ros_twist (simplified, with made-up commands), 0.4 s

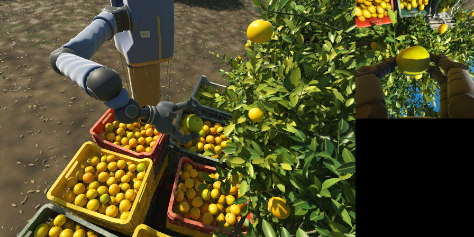R 1022 -134 1447, 11 88 -47, -82 35 46, 62, tips 0 -49 176, 15 40 179, -15 31 178. Camera 1353 -401 1953, -56 32 -76, 42 91 8

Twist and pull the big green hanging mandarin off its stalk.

twist: {linear: {x: -0.169, y: -0.070, z: -0.149}, angular: {x: -0.23, y: -0.07, z: 0.13}}
gripper: {position: 0.047}
thumb: {thumb_x: 0.000, thumb_y: 0.000, thumb_z: 0.000}
index: {index_x: 0.000, index_y: -0.002, index_z: -0.003}
middle: {middle_x: 0.000, middle_y: 0.000, middle_z: 0.000}
